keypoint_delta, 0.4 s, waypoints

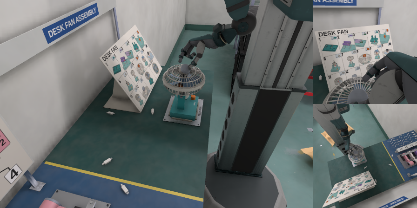R 101 366 703, -55 78 -30, -48 0 88, 30, tips 15 15 124, 16 78 125, 6 43 74. Base. Camera 608, -2 63 78, 100 4 0

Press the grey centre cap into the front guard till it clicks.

R500500500497500505502500496t500507500i500495500m500500500 B500500500
